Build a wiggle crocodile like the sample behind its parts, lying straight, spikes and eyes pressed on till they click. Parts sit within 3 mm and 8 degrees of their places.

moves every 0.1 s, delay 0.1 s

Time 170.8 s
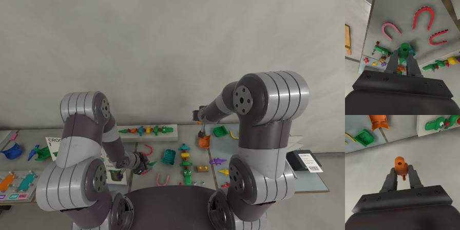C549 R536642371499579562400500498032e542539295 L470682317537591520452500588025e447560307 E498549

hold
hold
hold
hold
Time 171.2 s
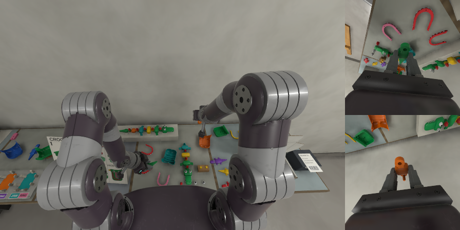C549 R536642371499579562400500499032e543539296 L470682317537591520452500588025e448560308 E498549

hold
R498505499499500500500 L500500501500498500500
R497514502498500500500 L502502506499495501500
R495527505496500500500 L504504512498490501500
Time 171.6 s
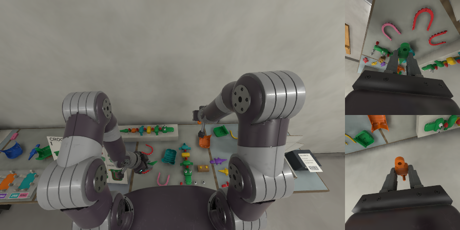C548 R536644372499579561400500499032e543539297 L471682319536591521450500586025e449560308 E498549

R493536507494499500500 L505506516498486502500
R491542507493499500500 L505507518499484502500
R491545506493500500500 L505507519499483502500
R490545506493500500500 L505507520499483501500
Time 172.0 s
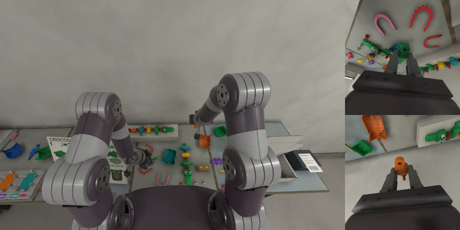C549 R533660374499585553400500498032e540548310 L472685325529592525433501574025e454562310 E498549

R490545506493499500500 L505507520499483501500
R490545507493499500500 L505507520500482501500
R491545507493499501500 L505507520500482501500
R491545507493499501500 L505507520500482501500
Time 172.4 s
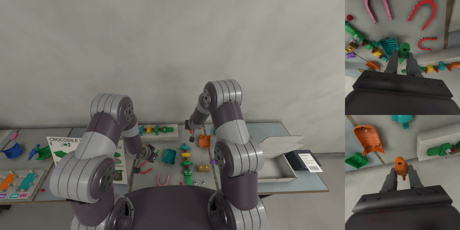C549 R529681377499590543400501497032e536562324 L474689335520593530416501554025e461565312 E498549

R491544507494500500500 L505506520501483501500
R492540506495500500500 L506506520502483500500
R493536504497499500500 L505507520502482500500
R495530503498499500500 L505507520502482500500
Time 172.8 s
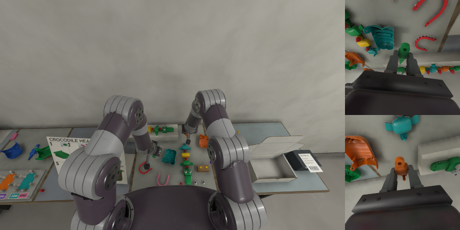C549 R525700380499594535400500497032e532579333 L476692344510593535404499529025e467569313 E498549

R496525502 L505506519503483500500
R498517501 L505506518503484499500
R499510500 L504505516503485499500
R499505499 L503503512503489499500
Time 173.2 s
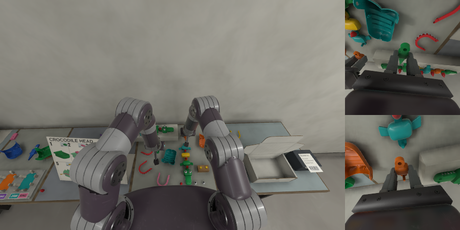C549 R524710381499594534400500496032e531589337 L478696352501592540400499504025e473574316 E498549

L502502508502493499500
hold
hold
hold
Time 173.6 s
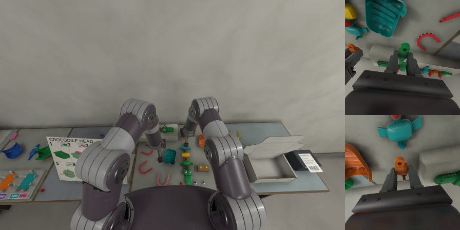C549 R523711381499594534400500496032e531591337 L479697356498591542400500495025e475576318 E498549

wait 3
R499500497
R497501495
R495502492
R494503490501499501500
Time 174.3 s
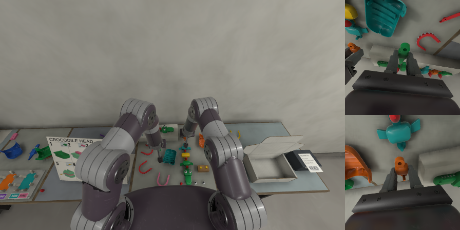C549 R523711380499594534400500496032e530591337 L479697356498591542400500495025e475576318 E498549

R495505492
R497506495
R499509497
R499510499 L500499500
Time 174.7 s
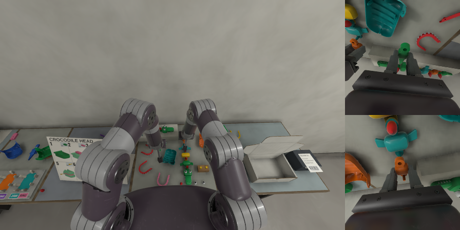C549 R521714377498594535400499495032e529593336 L479697356498591542400500495025e475576318 E498549

R500511500
R500511499
R500509499
R500507499
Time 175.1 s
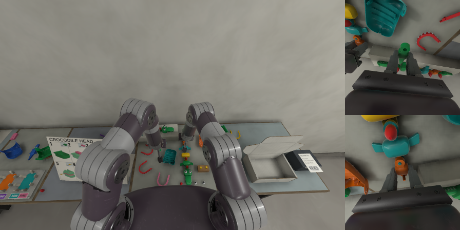C549 R521719377498594535400499495032e528597337 L479697356498591542400500495025e475576318 E498549

R500503499
R500500499
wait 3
R500500499500500500515
hold
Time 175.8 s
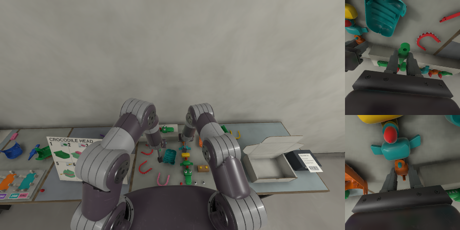C549 R521720377498594535400500495032e528599337 L479697356498591542400500495025e475576318 E498549

hold
hold
R500495498
R501490497
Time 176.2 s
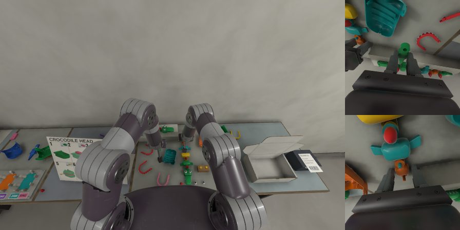C549 R521721377498594535400500495047e528599337 L479697356498591542400500495025e475576318 E498549

R503483492500499500500
R505477485500496500500
R509476477500492500500
R513480467499487499500
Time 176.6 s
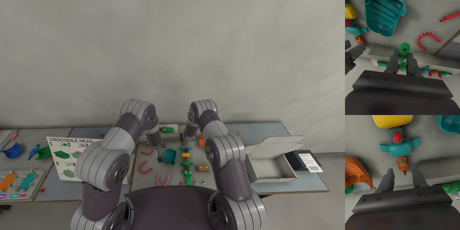C549 R523713373496594535400499491047e529592335 L479697356498591542400500495025e475576318 E498549

R515485460499484499500
R517488457500482500500
R517490456500481500500
R517490455500480500500
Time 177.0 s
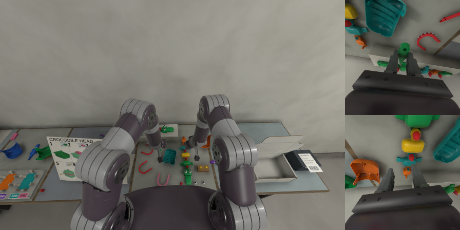C549 R530706356488594533406500467047e537583332 L479697356498591542400500495025e475576318 E498549

R514491456501480500500e526493498 Le500500499
R509493458501481500500
R503496462500481500500 L503500500
R496499466499480500500 L509500503
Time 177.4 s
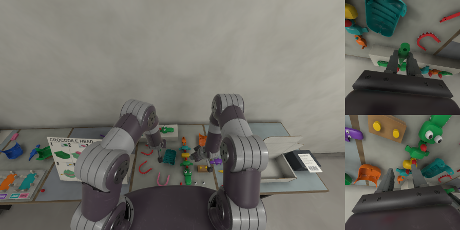C548 R535704339479593529419500441047e547580331 L479698356498591542400500495025e475577318 E498549

R492500468499480500500 L519500507
R490500469500481500500 L530501512500499500500
R490501469500481500500 L539501516
R490501470501481501500 L544501518
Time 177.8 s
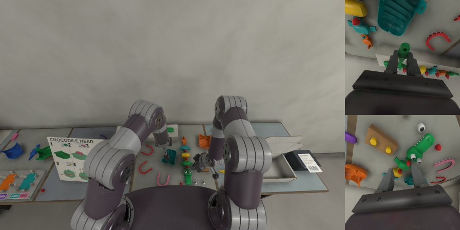C548 R533703327472594522437500422047e550582329 L487698359498591542400500495025e481578318 E498549

R489501471501481501500 L546501519
R487502472500481501500 L546502520
R484504475500481501500 L542503522501500499500
R481506479500481501500 L537506526
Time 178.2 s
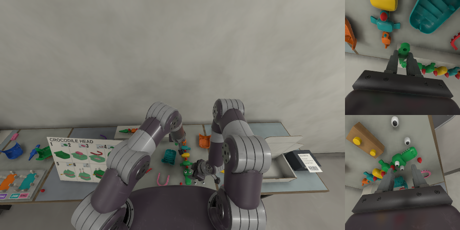C549 R527705313465593513465500406047e548585329 L508700369497591541400499494025e492583320 E498549

R480507482500481500500 L530509530
R480507483500482500500 L523513533
R483506486500485501500 L515515533
R489503490500490501500 L509515530
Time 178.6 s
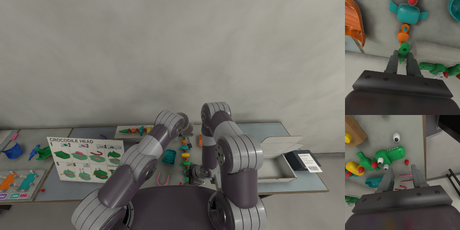C549 R519708305463593503492500400047e539589329 L521705382497591541400499494025e498595323 E498549

R494501494500494501500 L505512522
L501508514
R499500498 L498503508
hold
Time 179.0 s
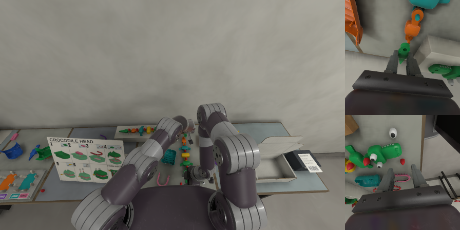C549 R517709303462592500500500400047e535591329 L523710390497591541400500494025e497608325 E498549

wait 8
L499499499
hold
hold
R497503499500500500486 L497500500
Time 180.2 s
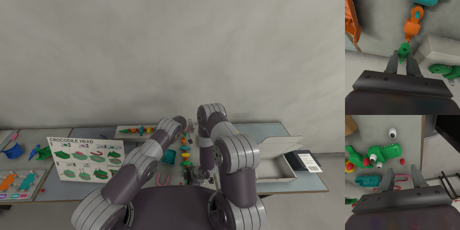C549 R517709303462592500500500400047e535591329 L523710391497591542400500494025e497609325 E498549

R495508499 L495502501500499500500
R493515499 L494506502
R491520499 L494508502
R491520499 L496509500
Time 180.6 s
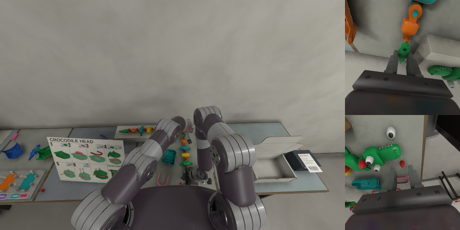C549 R515714303461592500500500400033e533595330 L521713392497591541400500493025e496610326 E498549

R493516499 L498509499
R496511499 L499511499
R498506499501500500500 L499512499
R499503499 L500511499
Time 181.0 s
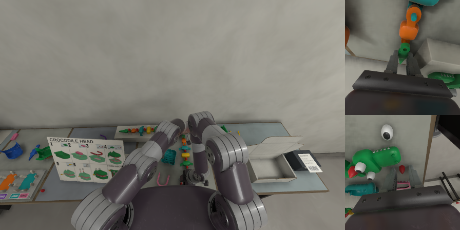C549 R513720303462592500500500400033e528603329 L520718392497591541400500493025e496615326 E498549

R499502499 L500508499
hold
hold
hold
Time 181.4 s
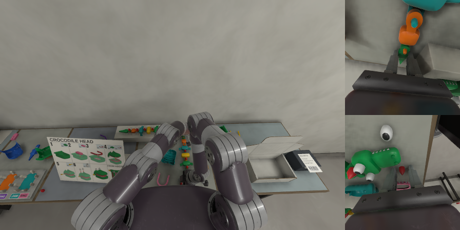C549 R513721303462592500500500400033e528604329 L520721392497591542400500493025e495619326 E498549

R500501499500500500467 L499500499500499500512
hold
hold
hold
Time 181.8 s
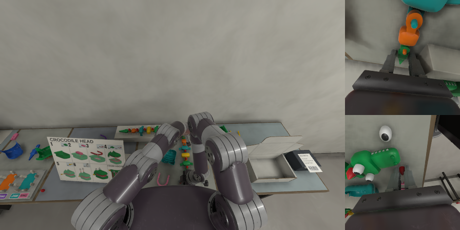C548 R513721303461592500500500400015e528604330 L520721392497591541400500492037e495620326 E498549

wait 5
Le495510493
Le493514490
Le491519487
L500495498e490517484
L501488495
L501477488
L500467479
R500499499500500500500 L500499499500500500500
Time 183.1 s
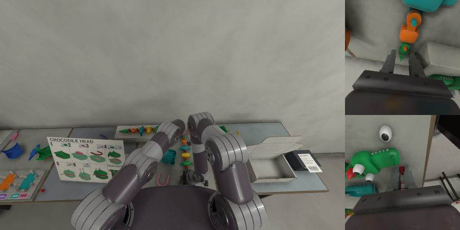C549 R513721303461592500500500400015e528604330 L521716390497591542400500493037e496613326 E498549

hold
hold
hold
hold
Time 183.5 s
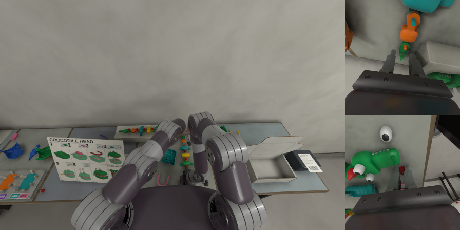C549 R513721302461592500500499400015e528604329 L521716390497591542400500493037e496613325 E498549

L499498498
R500494499 L499493497
R501488500 L500486494
R505481501500502500500 L500477487
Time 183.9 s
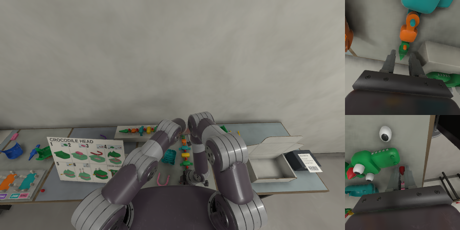C549 R513720302461592500499500400015e528603329 L521715389497591542400500493037e496612325 E498549

R510477504500504500500 L496470478
R518478508500506499500 L490469468
R524481511500508499500 L482473461
R527484514501510499500 L471481460499498501500
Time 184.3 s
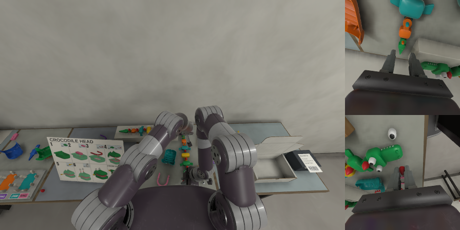C549 R518711305462592502494499400015e536593330 L519704381497591542400500493037e498595323 E498549

R528486516501512499500 L461488462498497502500
R523488517500513499500 L453493464497495503500
R517491519499514498500 L449496465497495503500
R509494523499516498500 L448497466498495503500
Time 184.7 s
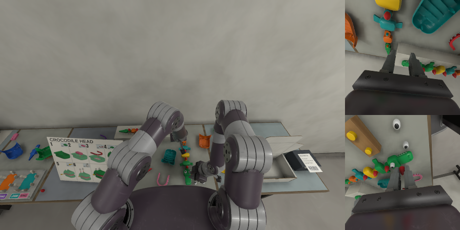C549 R527706311463592508480500402015e552586329 L507698368495591541400499490037e493581319 E498549

R502497526499517498500 L448496466498494503500
R499499527500518498500 L450496464497493504500
R498499527500518498500 L453497461496492504500
R498499527500519499500e491497500 L458499457494489503500e487491499
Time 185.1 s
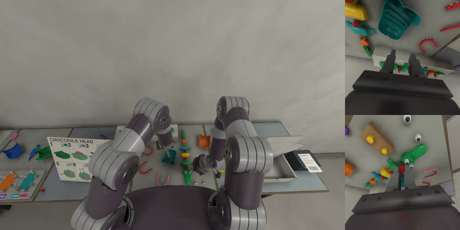C549 R531704321468594515457499410015e550582329 L486696353488592538402495483037e484574316 E498549

R498499527500519500500e487497503 L462500453493487502500e490493500
R498499527501519500500 L464500450492485503500
R498499527501518500500 L465500448492484504500
R498498527501518500500 L465501448492484504500
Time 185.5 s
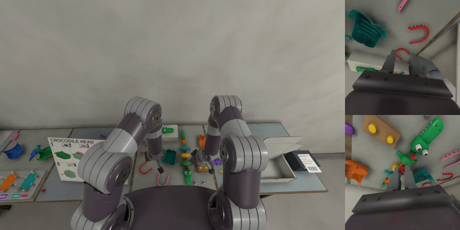C548 R530705335475594524431500428015e545582330 L468696332479594525407488465037e479572315 E498549

R498498527502518501500 L465500448493484505500
R497499527502518501500 L465500449493485505500
R496501527502518501500 L464500452494486505500
R494504526501517501500 L458501463497488505500
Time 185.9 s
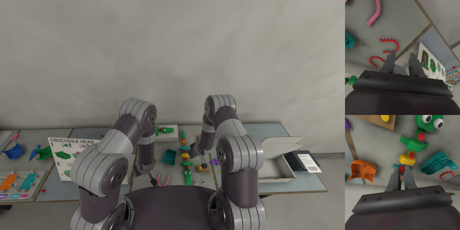C548 R529705346481593530415500447015e540581331 L456696313470595511416480449037e475573314 E498549

R492506526501516500500 L452502474499491504500
R489508526501515500500 L447503484501494503500
R488509526501515500500 L443504491504497502500
R489508524501515500500 L442504494505498502500
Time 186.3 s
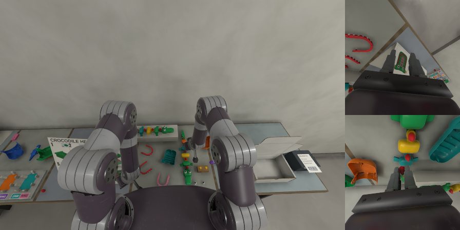C548 R526708359490593536404500472015e533585332 L434697299464593503427474437037e456577317 E498549

R491507521501513500500 L442504495505498502500
R493505516501509500500 L442504495504498502500
R496504510501506500500 L442503494504498502500
L442503494505498502500
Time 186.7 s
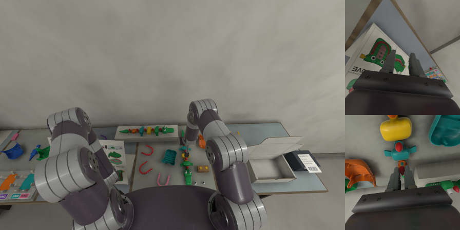C549 R522712368497593538400500491015e528590333 L411699297464593508429478433037e421579308 E498549

L442503495505497502500
R501499499 L442503495504497502500
L442503495504498502500
L442503495504498502500
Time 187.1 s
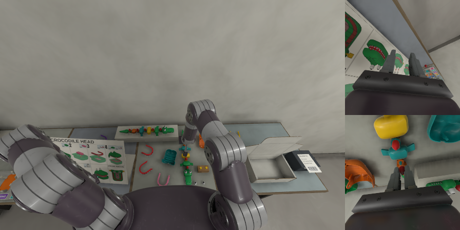C548 R521713370498592538400500493015e528591334 L386701295462592513432482429037e402579291 E498549

L442502494504498501500
L443502494504498501500
L444502495505498501500
L444503496505498501500
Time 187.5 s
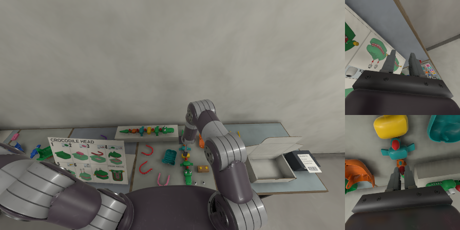C548 R521713370498592538400501493015e528591334 L361703293461591518434486427037e392582279 E498549

L444505496505499500500
L444507497505500499500
L446508497505501499500
L451507497505501499500
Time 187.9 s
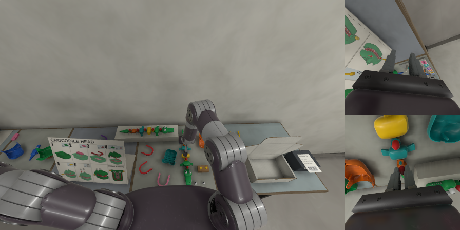C548 R521713370498592538400500493015e528591334 L337706292462589524434492425037e382589272 E498549

L456506497505501499500
L464505498504501499500
L474504498503500499500
L485501499
